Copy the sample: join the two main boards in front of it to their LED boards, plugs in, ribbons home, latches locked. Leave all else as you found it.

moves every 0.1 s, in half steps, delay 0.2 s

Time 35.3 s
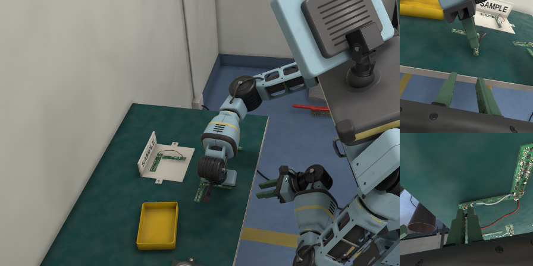C541 R494819540520586547405505531006e515754582 L519816528417550526530500595034e550795439

hold
R502506499498500501500e496492502
R504512500496500500500e495490504
R503512501e498492505
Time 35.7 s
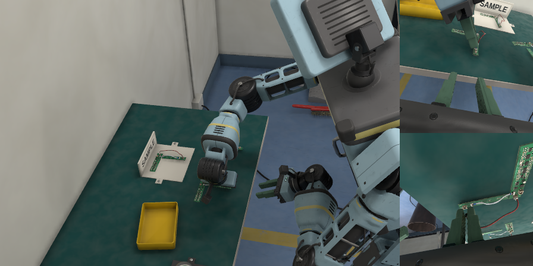C541 R494819540520586547405504531006e515753582 L519816528417550526531500595034e550795439

R503512501496500500500e498492505
R502510499e498492501
R502508499e497492499
R500506500e498490496
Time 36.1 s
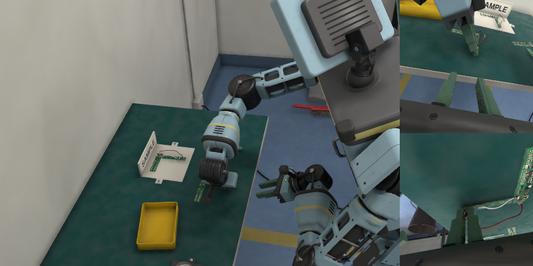C541 R495822540520587545405505531006e514751583 L519816528417550526531500595034e550795439

R500506500e498490496
hold
hold
hold
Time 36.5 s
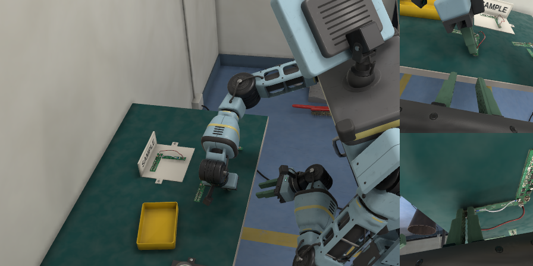C541 R495823540520587545405505531006e514749582 L519816528417550526531500595034e550795439

R500500500500500500510
hold
hold
hold
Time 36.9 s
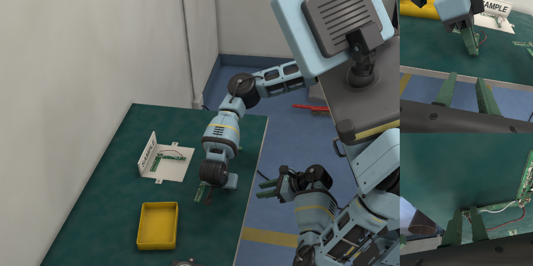C541 R495823540520587545405505531016e514749582 L519816528417550526531500595034e550795439

hold
R500494500496500502500
R498488501488500503500
R497490504475502508500
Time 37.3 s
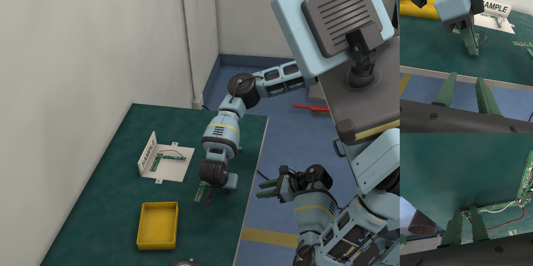C541 R495823540519588544405505531016e514749583 L519816528417550526531500595034e550795439

R498494505461502512500
R498496505454502516500
R498498505454504516500
R497500504460504513500
